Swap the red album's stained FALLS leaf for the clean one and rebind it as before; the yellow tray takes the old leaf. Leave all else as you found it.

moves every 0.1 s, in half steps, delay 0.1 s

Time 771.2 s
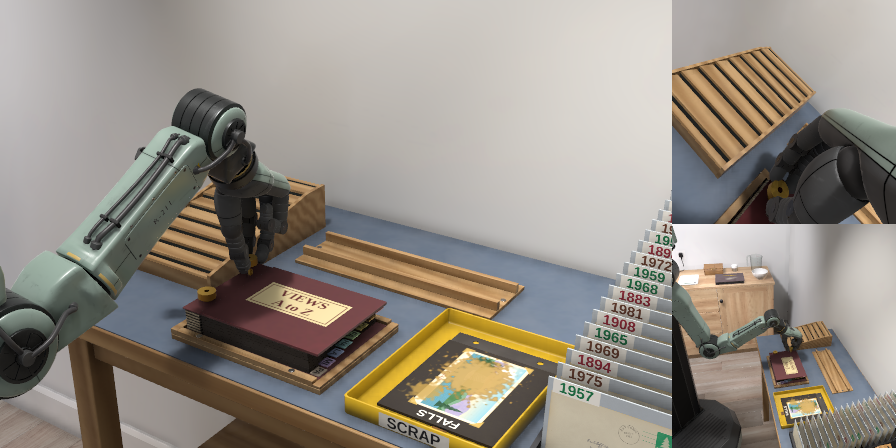C524 R471652552500600500532500595015t519539648i531573649m508572649r486551567e417632462

R502506499
R500506500500504500500
R502504499500510500500
R500502500500516500500
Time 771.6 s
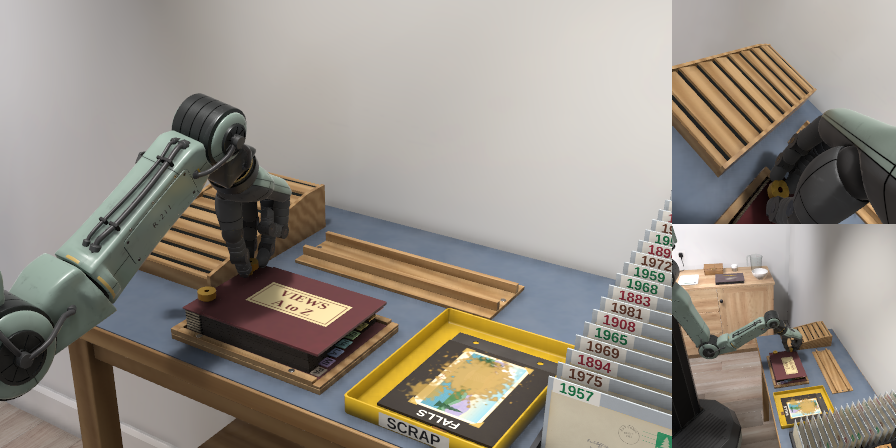C524 R471654552500600500534500594015t519539648i531573649m508572649r486551567e416632462

R499500503502522499500
R498500501502524499500
R497500499500526500500
R497502499500534500500
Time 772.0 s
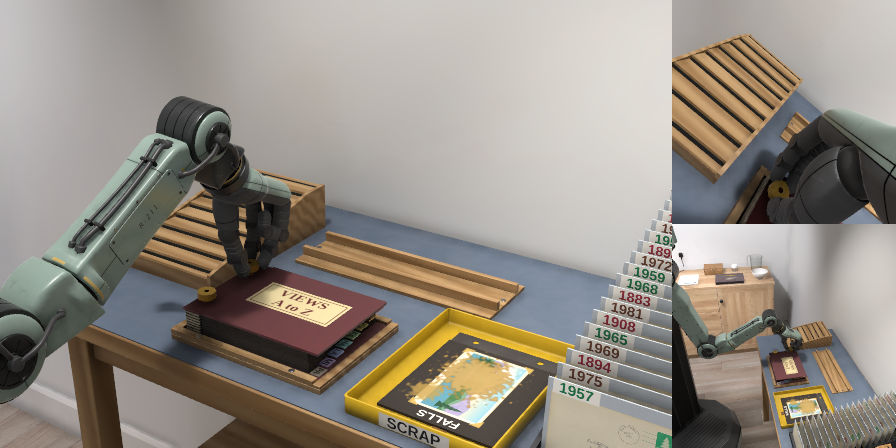C524 R471654552500600501549499587015t518539648i531573649m508572649r486551567e414633461

R497502499500544500500
R500502500498552501500
R500502500498556501500
R498502501499546498500
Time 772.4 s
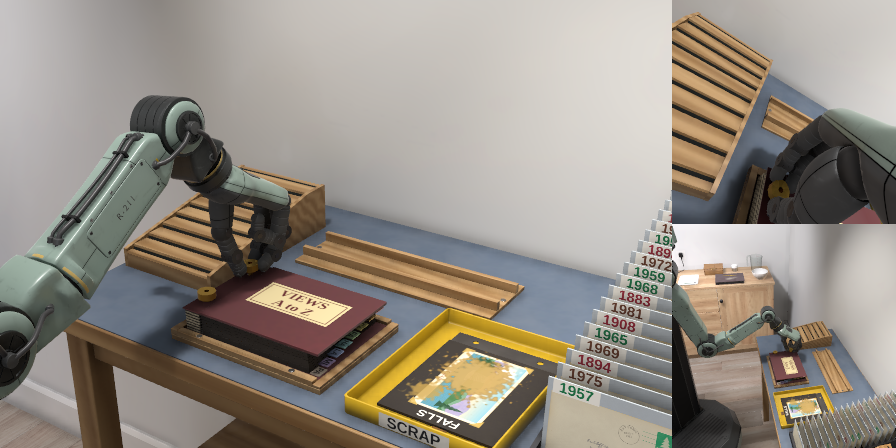C524 R471654553499600501576500565015t518539648i531573649m508572649r486551567e411633462

R498502501499522498500
hold
hold
Rt503509497i499494498m500496499
R500500500t501503500i500498500m500499500
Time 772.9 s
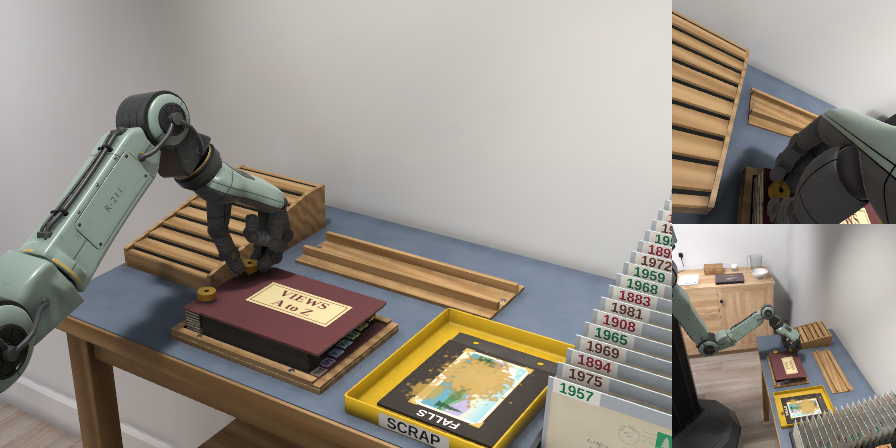C524 R471654553500600501585499552015t518539648i531573649m508572649r486551567e410633463

Rt500499500i500501500m500501500
R495500498
R475502487t500499500i500501500m500501500
R460502469t500499500
R485502446t500497500i499499499m500499499
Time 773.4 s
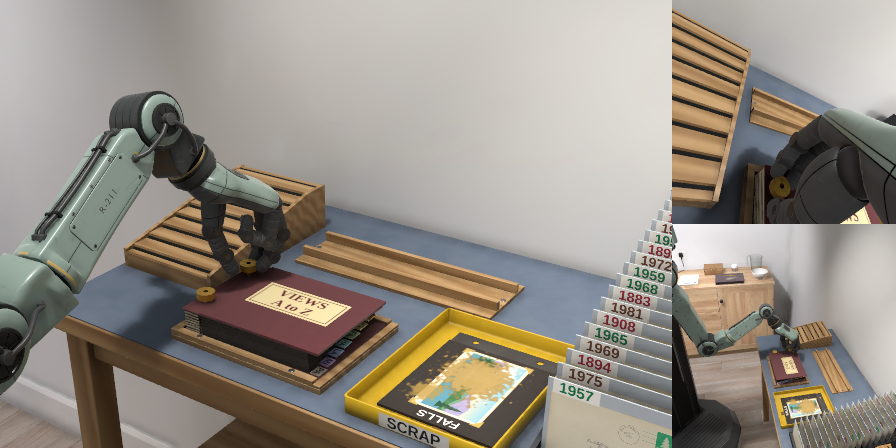C524 R468654551501600501585499552024t518538648i532582651m508580651r486551567e409633462

R522504440t501493500i497496498m500498497r500499503
R549506498t501492500i495488496m500504498r500499506
R557502573i497490496m500506500r500499506
R520500600i500499500r500499507
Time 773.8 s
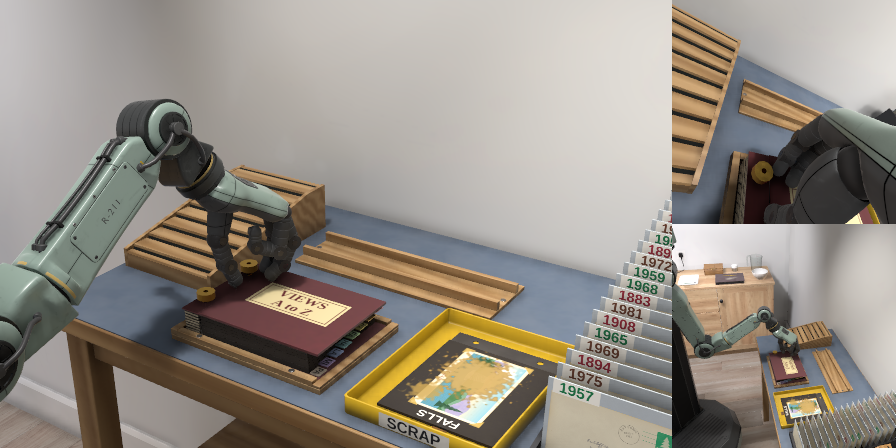C524 R474654548500600501585499552032t518531648i530582649m508581649r486550572e409634459

R472500576t501499501i500502502r500499506
R439496501t511508501i501502502r500499505
R441496426t510513500r500499503
R481500399t502503500
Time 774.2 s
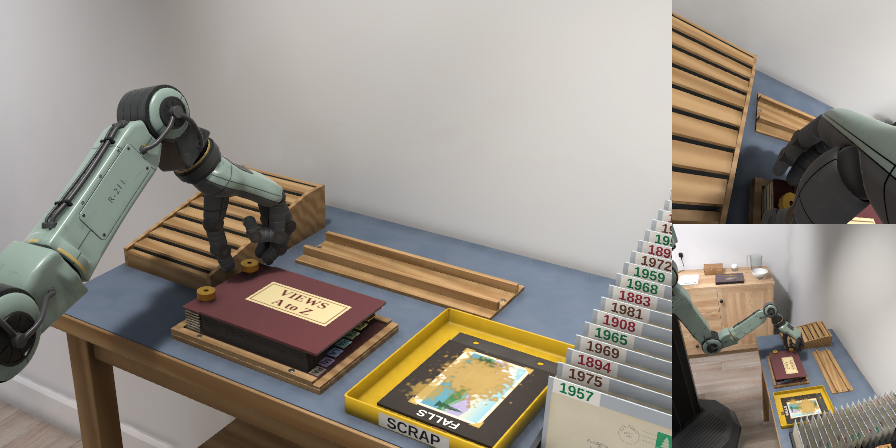C524 R468654555500600500585500553037t519528649i531583650m508584649r487549579e411632467

R530500423m500495499
R556506497i496486498m500495499
R556502578t499499500i498488498m500499500
R519500601i499498499
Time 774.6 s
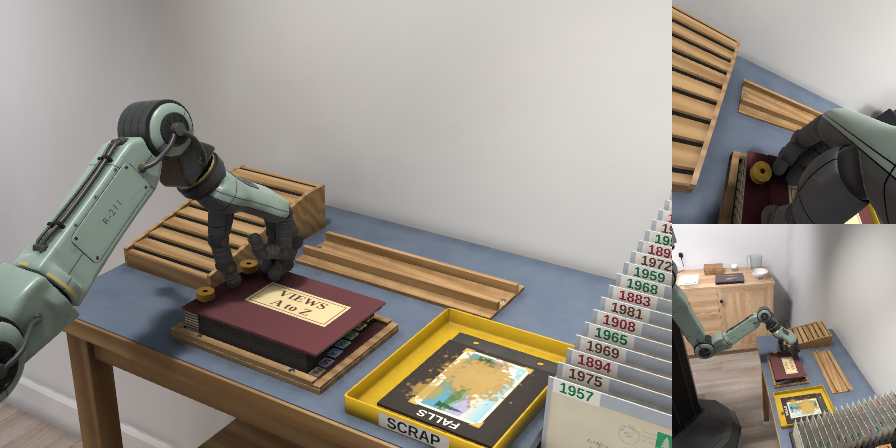C524 R474654548500600501585499552035t520529649i531583650m508583649r487548580e409634459

R471500574i500501500
R440496498t510509499
R441496426t508513499
R480500401t502503499
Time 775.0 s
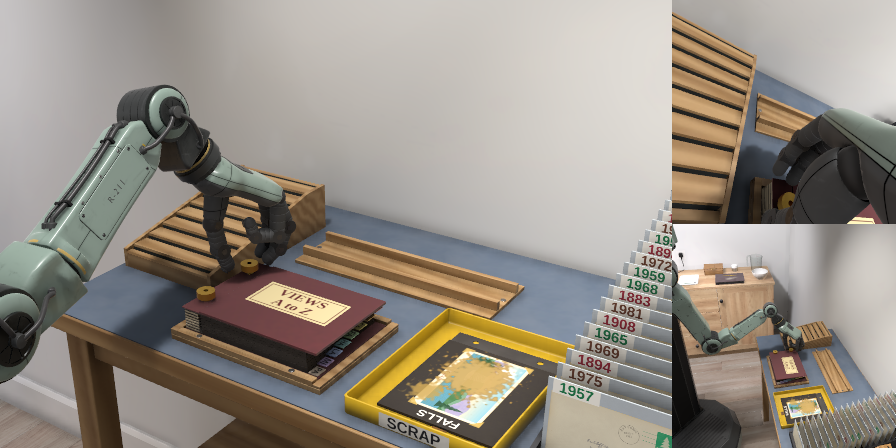C524 R468654555500600500585500553037t519528649i530583650m508584650r487548580e411632467

R530502423t499500500m500495499
R556506497t499499500i497487499m500495499
R557502575i498488499m500499500
R518500599i500498500
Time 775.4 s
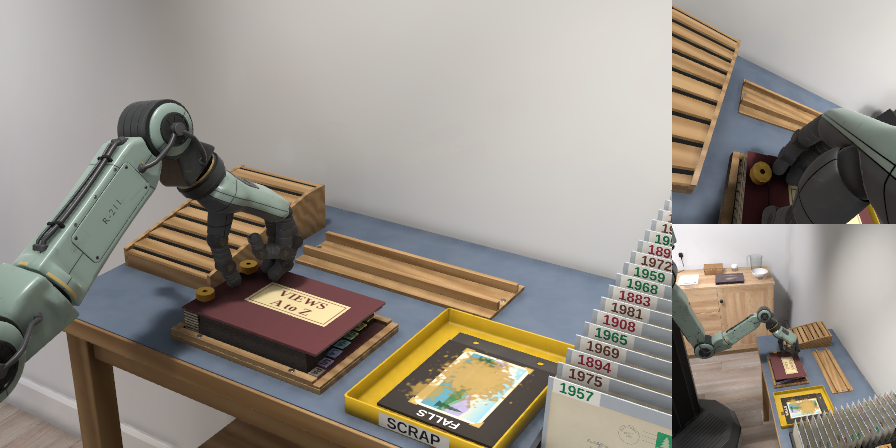C524 R474654548500600501585499552036t520529648i531583650m508583650r487548580e409634459

R471500574i500501500
R441496500
R442498427t509513500
R480500401t502503500
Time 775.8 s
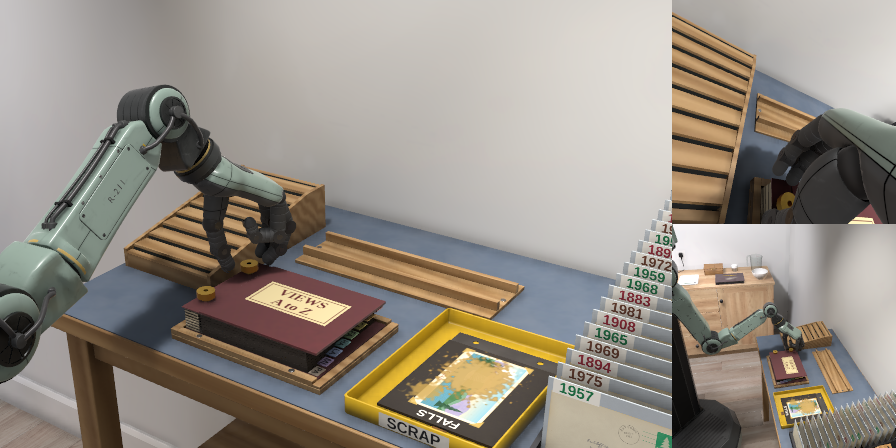C524 R468654555500600500585500553037t519527649i531583650m508584650r487548580e411632467

R528500424t499500500
R556506497i497487499
R555502576t499499500i498488498
R519500601i500498500
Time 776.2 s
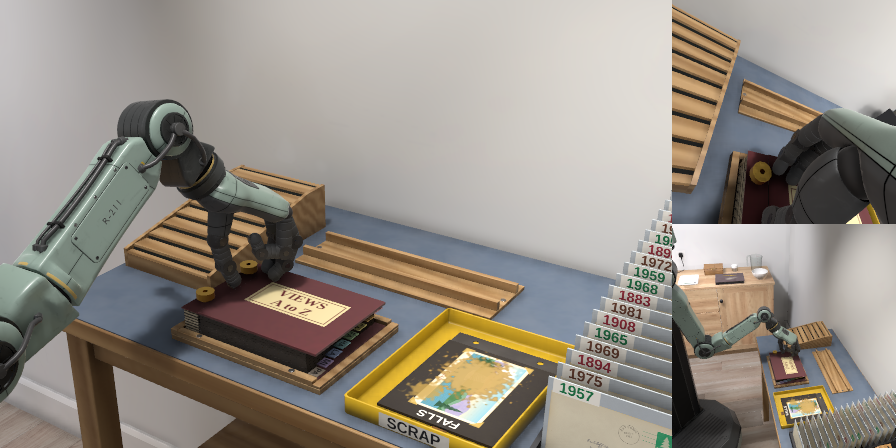C524 R474654548500600501585499552036t519529649i531584650m508584650r487548580e409634459

R471500574i500501500
R440496498t510509500
R441498426t509513499
R480500401t502504500
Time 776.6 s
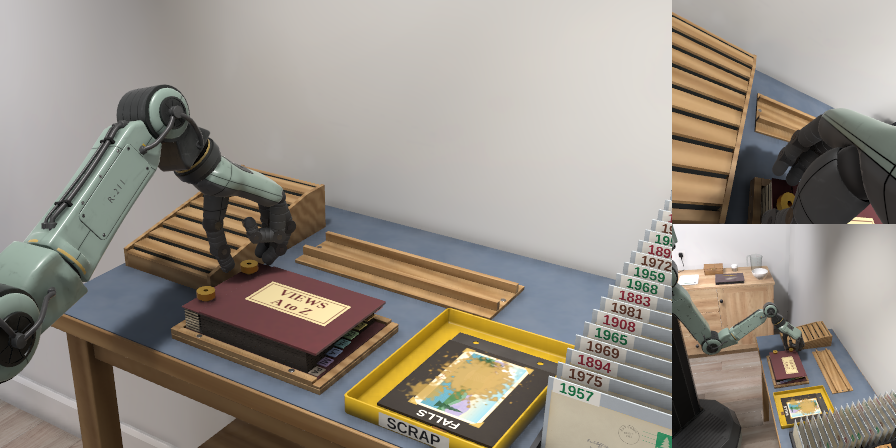C524 R466654552501600501585499552038t520529649i531583650m508589651r487548580e408634462

R528500424t499500500
R556506497i497487498
R557502575t499499500i498488498
R518500599i500498500
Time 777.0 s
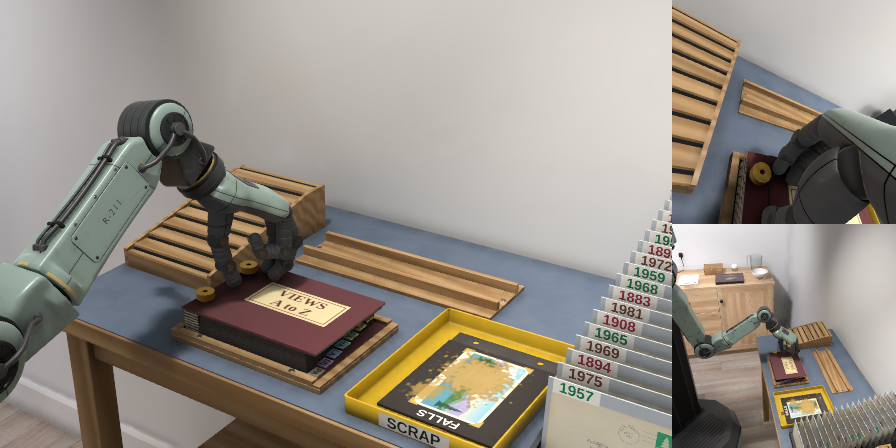C524 R474654548500600501585499552036t519529649i531584650m508584650r487548580e409634459

R471500574
R441496500t511508500i500502501
R441498426t509513499i500501500
R480502400t502504500
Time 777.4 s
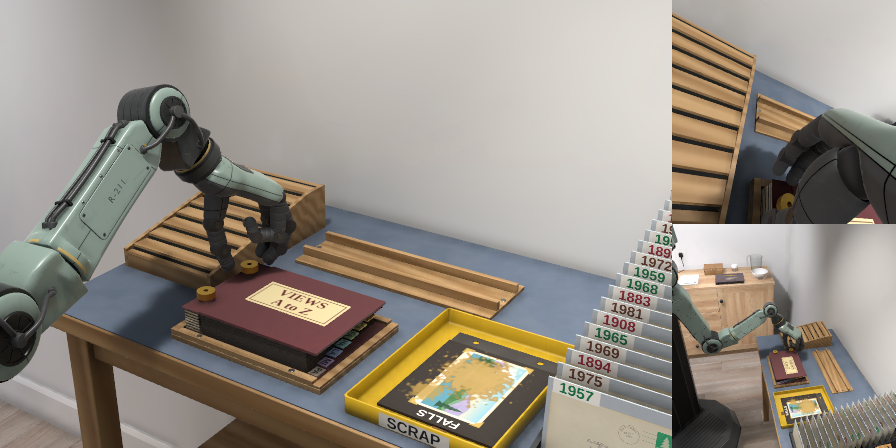C524 R468654555500600500585500553037t520527649i531583650m508584650r487548580e411631467

R528500424t499500500
R556506497i497487499
R555502576i498488499
R518500599i500498500
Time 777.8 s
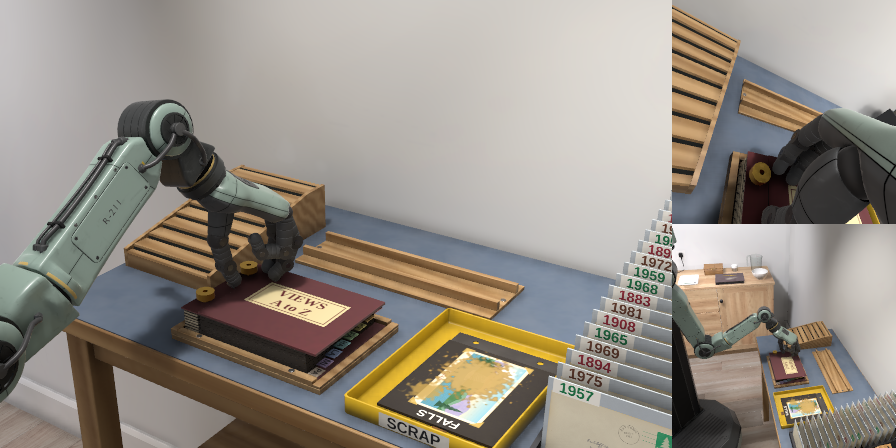C524 R474654548500600501585499552036t520529649i531584650m508584650r487548580e409634459

R474500575
R464496514t510509500i500502500
R481496456t509514499
R492500453t502504500
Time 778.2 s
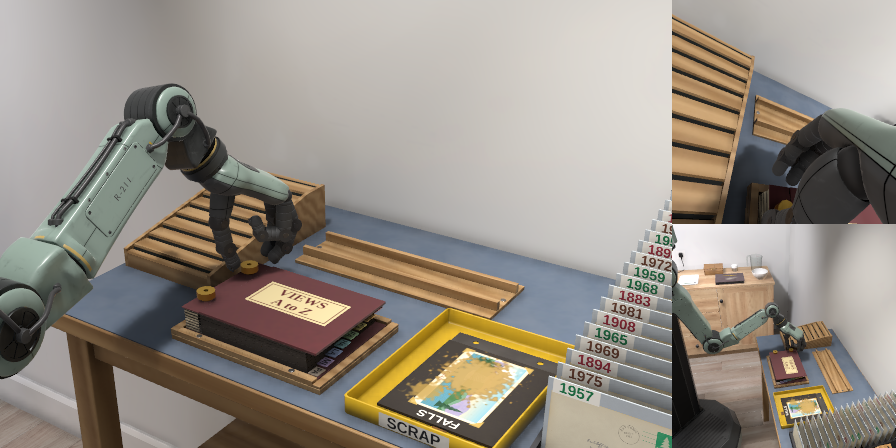C524 R471654557500600500585500553037t519527649i531583650m508583650r487548580e412631468

R498500481t499500500
hold
R499502503
hold
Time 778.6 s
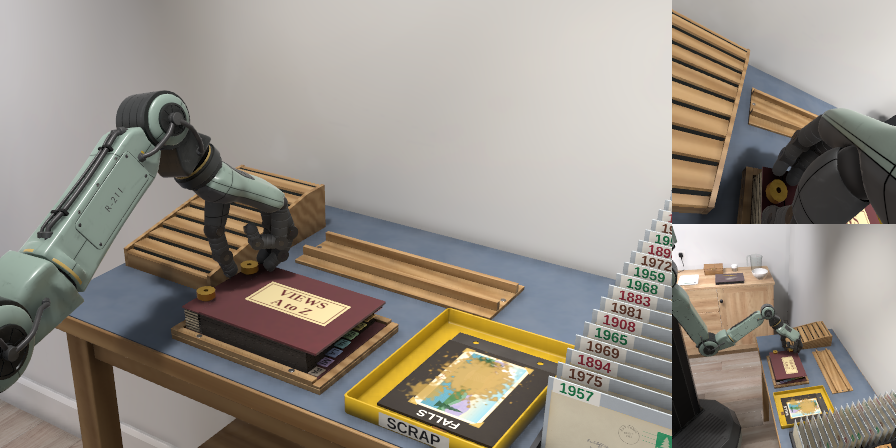C524 R470654553500600501585499552036t519529649i530584650m508583650r487548580e410633464

hold
R501498497
hold
hold
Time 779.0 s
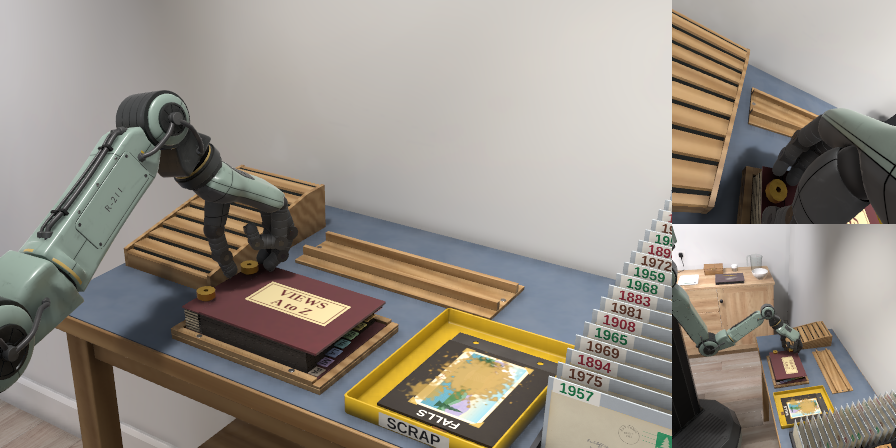C524 R471654552500600501585499552036t519529649i530584650m508583650r487548580e410633464

R476500485500496500500
R461500467500490500500
R492500447500488500500
R533502446499486503500i499492499
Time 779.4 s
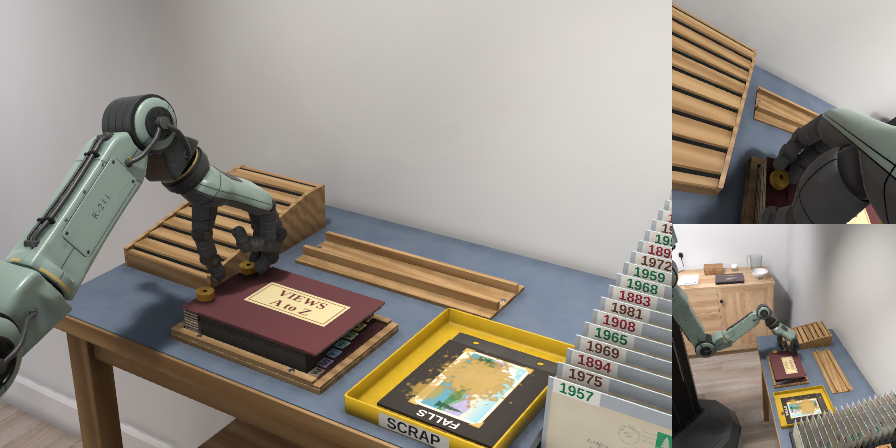C524 R467654549501600501583499556043t519529649i533595651m508587651r487548580e408634460

R553504507498488501500i497483498
R550502583498488501500i498486498
R508500602498488501500i500498500
R461500570500488500500i501502500
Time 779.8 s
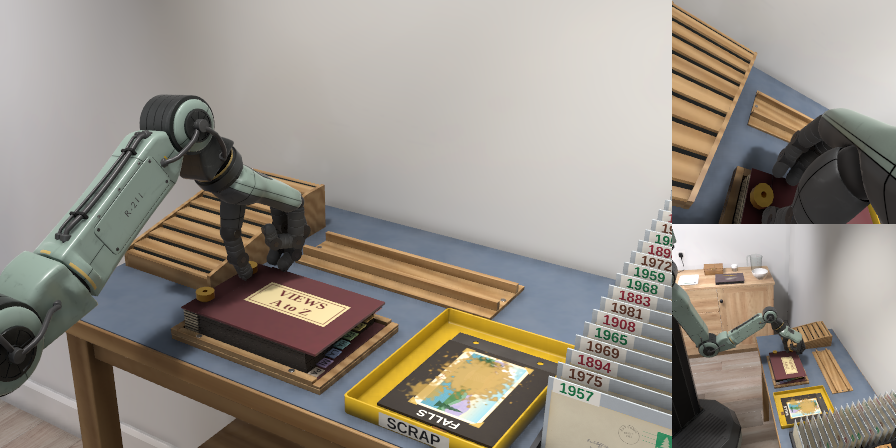C524 R476654554500600500577500564038t516525649i530580649m508584650r487548580e413632463

R442498488504486498500t510508500i501504501
R458498416504488498500t509513499
R506500399502488499500t502503500i500501500
R547502433499488503500t499500500
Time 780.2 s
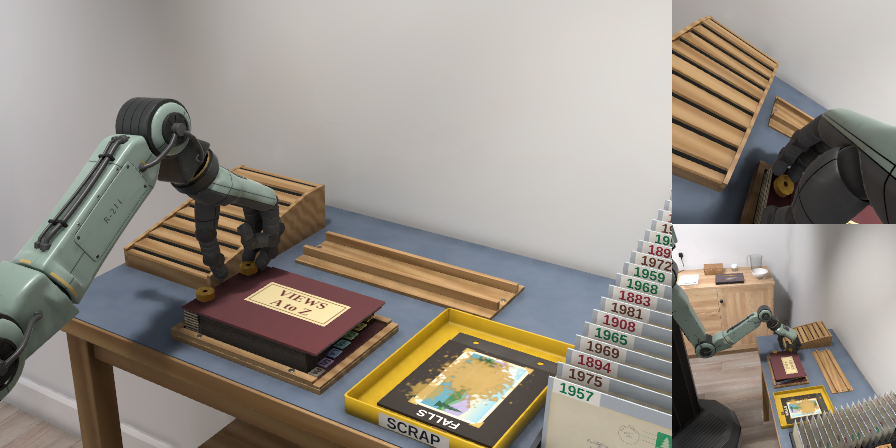C524 R468653547501600502569498572042t521530648i534596651m508587651r487548580e408635456

R554506513496488502500i496487498
R532506593498488501500i498488498
R486500602498488501500i500498500
R447500558500488500500
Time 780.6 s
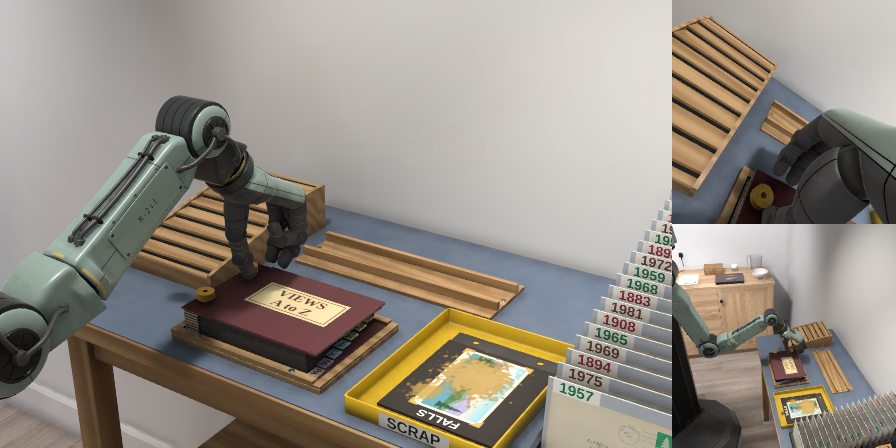C524 R476654555500600500563500578039t515525649i530582649m508584650r487548580e414632462

R446498478502488499500t510508500i500502501
R476498410502488499500t508512500
R523500404503488501500t502503500
R560502443500488500500t499500500
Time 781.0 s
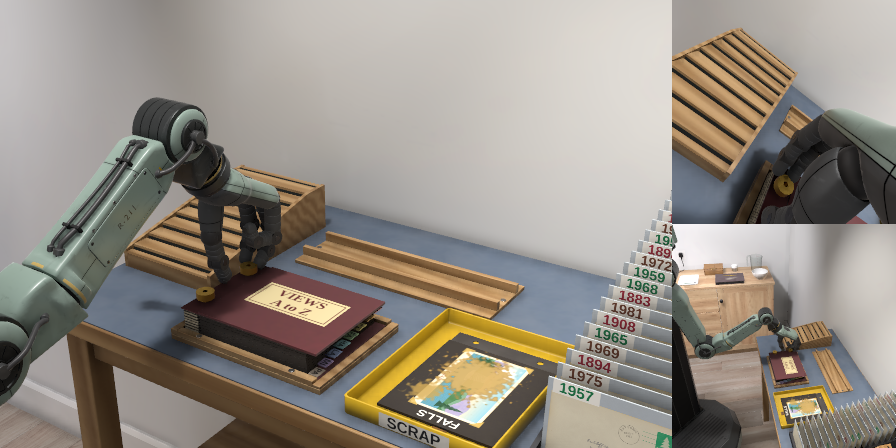C524 R468653548500600501555499584042t521530649i532589651m508591652r487548580e411634458

R551506521496488502500i497488498m500495499
R516508596496488502500t499499500i498489498m500499500
R469500597497488499500i500498500
R436498548499488498500i500501500
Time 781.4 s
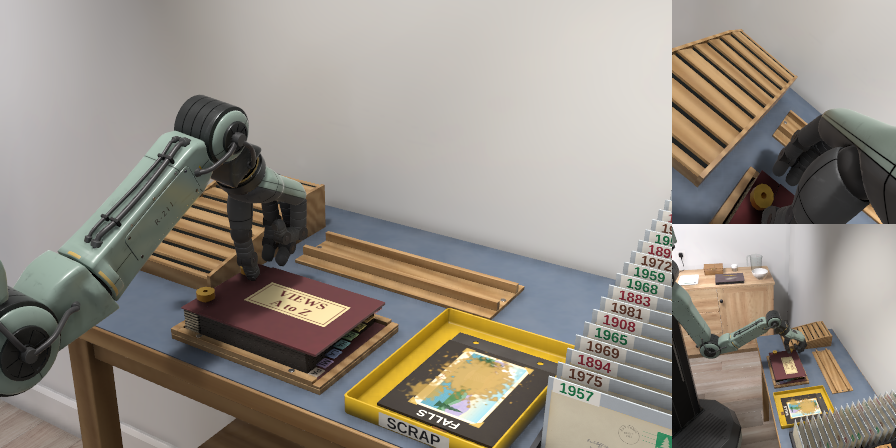C524 R475654556500600500547500588039t515525649i530582649m508583650r487548580e417632463

R449498468503488501500t511508500
R485502408503488501500t517512501i500501500
R540502412503488501500t505504500
R570504456499490503500t500501500
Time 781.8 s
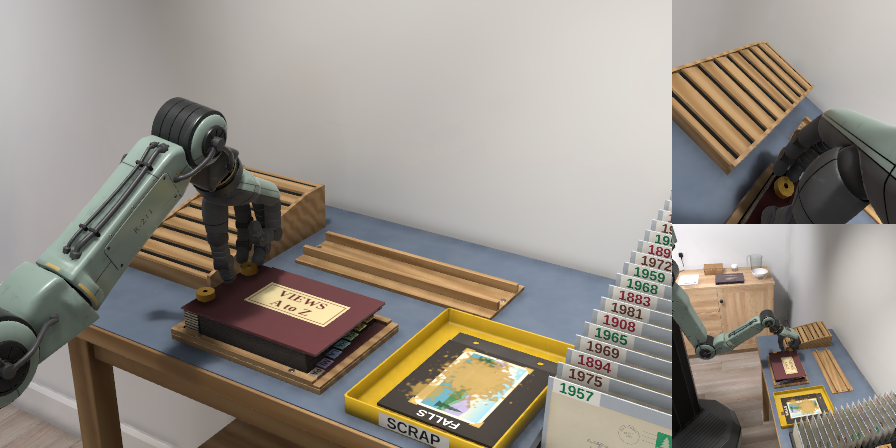C524 R469653548501600502537498593040t521529649i531586650m508591652r487548580e413634459

R548512529496490502500t498499500
R501512596496488500500i499493500
R450500590497488499500i500498500
R426498535500488500500
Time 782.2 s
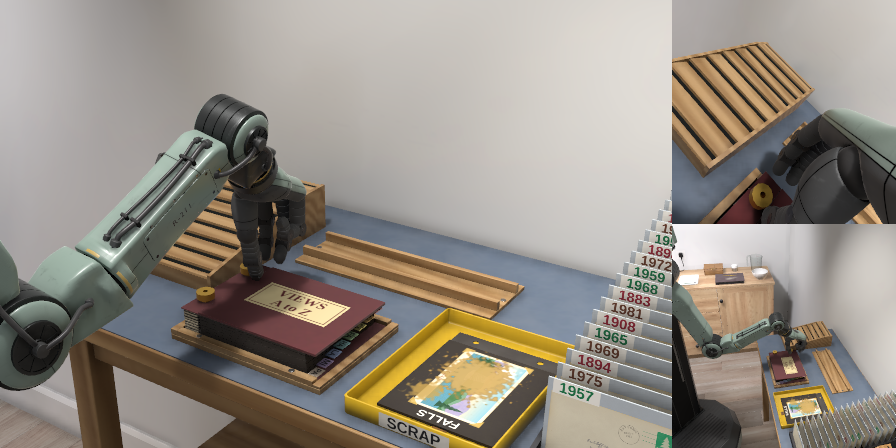C524 R475654557500600500529500596040t516525649i531583650m508584650r487548580e420631464

R455498459503488501500t510508500i500501500
R509498406502488499500t513513500
R557500422502488499500t503504500
R577504470499490503500t500501500
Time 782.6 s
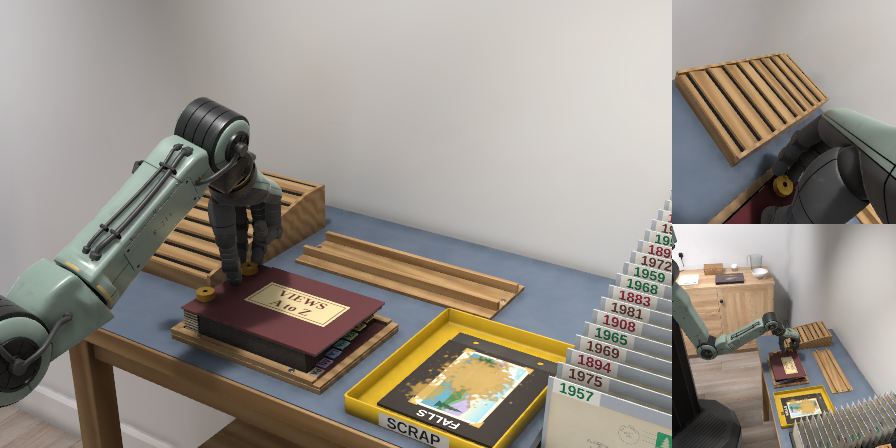C524 R472653547500600502518498598040t521530649i533591651m508587651r487548580e418633459

R538510538496490502500t498499500i498492499m500496499
R479512592496488500500i498494499m500499500
R434500579497488499500i500499500
R422498526499490498500
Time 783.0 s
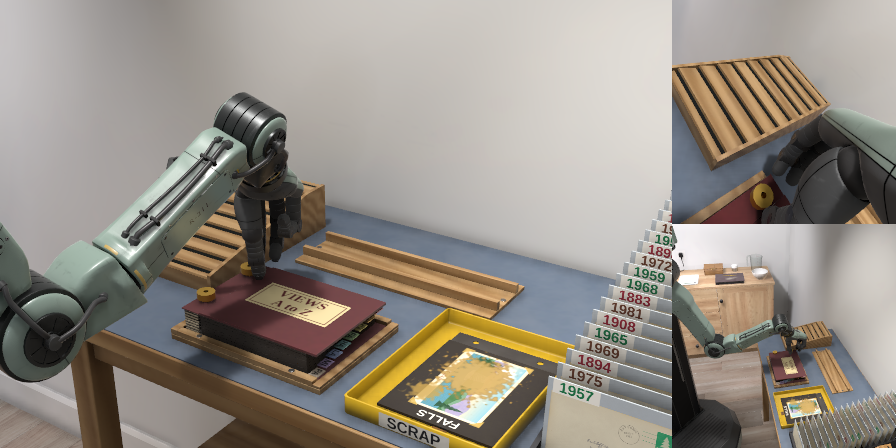C524 R472654558500600499509501600044t512520649i530583650m508583650r487548580e422629467

R467498480502494499500t509510499
R519500459503498501500t510514499
R532502468t502504500
R517500488t499500501
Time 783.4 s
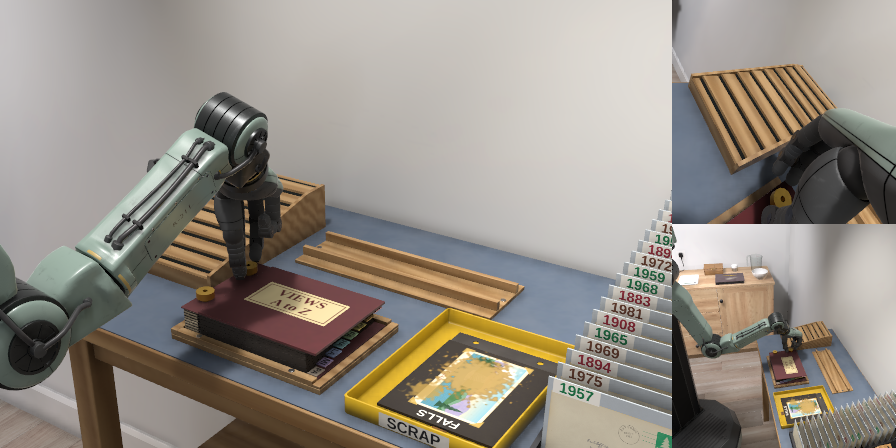C524 R470654553500600500506500600034t521530648i531583650m508583650r487548580e420631464

hold
Rt499499500
R499500498
hold
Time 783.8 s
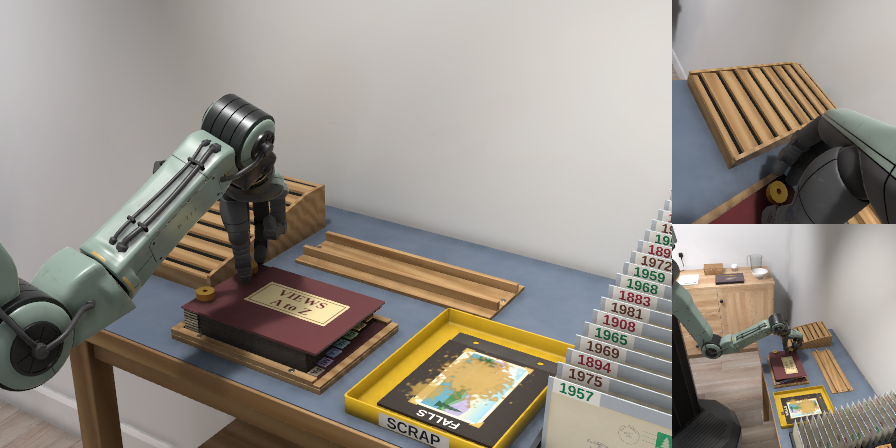C524 R470654553499600500506500600035t520529649i531583650m508583650r487548580e421630463

R502502499
hold
hold
hold
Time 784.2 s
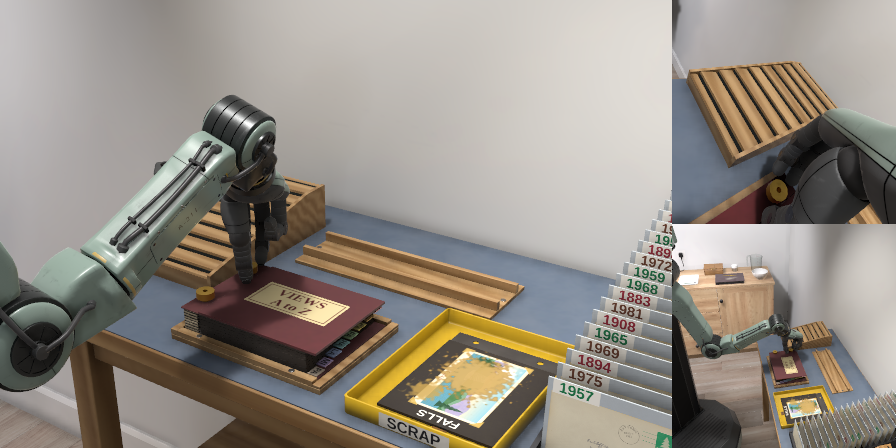C524 R471654552499600500506500600035t520529649i531583650m508583650r487548580e421631463

R500502500t500504500i500496500m500496500
Rt500508500i500492500m500492500
R499502498t500511500i500489500m500490500
Rt500512500i500494500m500494500
R500502500t500505499i500499499
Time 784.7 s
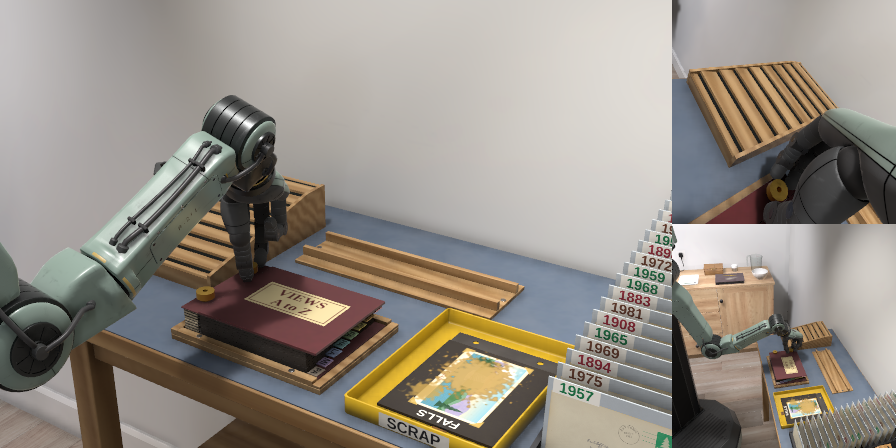C524 R471654552499600500506500600022t519535649i531576650m508576650r487548580e421631463

R500502500500502500500t500505498i499494498m500496498
R500504500500514500500t502518493i498487496m500489495r500500497
R500502500500532500500t503530488i497482494m499484493r500500496
R499502498500548500500t504534486i497481494m499484493
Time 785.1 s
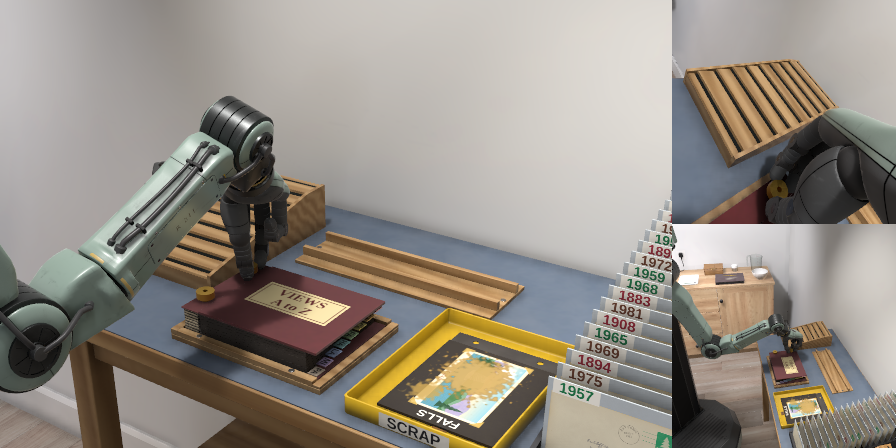C524 R471655552499600500511500599015t519539648i531574650m508573650r487548579e420631463

R498500501499558498500i496482493r500500497
R498500501499564498500r500500497
R500500500500566500500t509532487r500500497
R502500499500566500500t512532486i497484494r500501497
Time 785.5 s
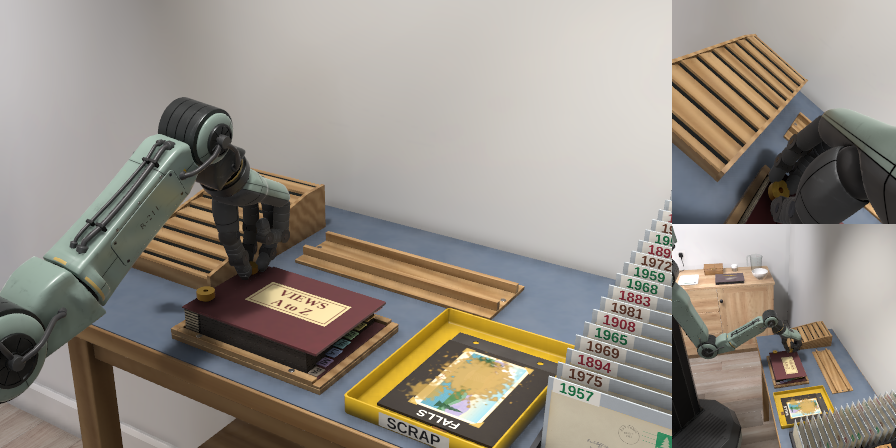C524 R470655553500600500550500586011t514541648i531571649m507572650r487549574e413633461

R502500499499558498500m500483492r500501497
R501500497499536498500
Rt516531487m499482492r500501497
Rt517531487m499480490r500501497
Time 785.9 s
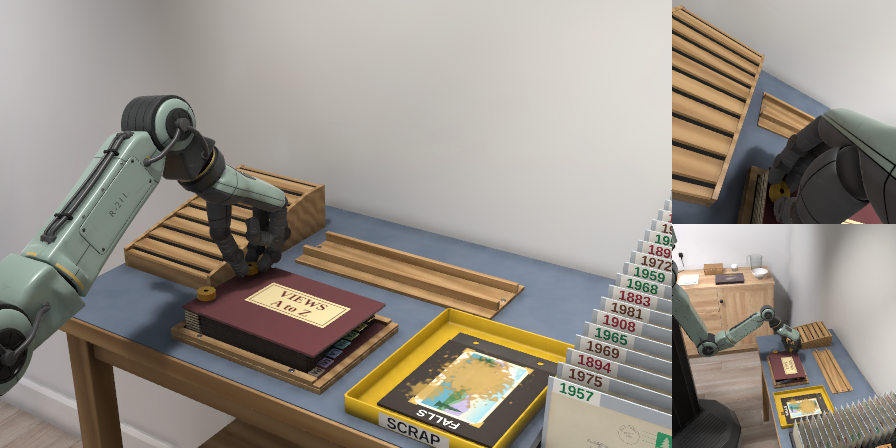C524 R470654553500600501580499561010t512543647i532570649m508574650r487549571e410633462

hold
R500500500500500500500t517530487r500502499
hold
Rt518531487i495485494
hold
